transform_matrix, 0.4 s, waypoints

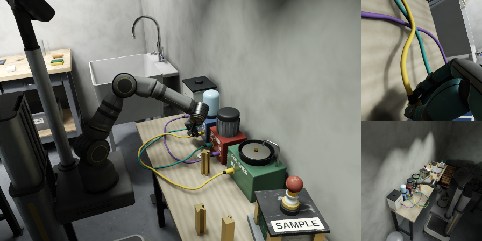R 509 118 51, 32 11 -94, -31 95 0, 11, tips 13 25 105, 17 49 106, 3 49 104. Base. Camera 126 -923 766, 25 83 -50, 95 -32 -5
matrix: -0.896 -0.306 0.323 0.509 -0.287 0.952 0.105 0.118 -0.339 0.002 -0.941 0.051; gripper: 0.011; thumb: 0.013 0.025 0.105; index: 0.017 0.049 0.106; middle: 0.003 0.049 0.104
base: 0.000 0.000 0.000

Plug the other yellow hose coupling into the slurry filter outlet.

matrix: -0.895 -0.307 0.323 0.518 -0.288 0.952 0.106 0.118 -0.340 0.002 -0.940 0.051; gripper: 0.000; thumb: 0.010 0.041 0.099; index: 0.017 0.036 0.101; middle: 0.004 0.044 0.102
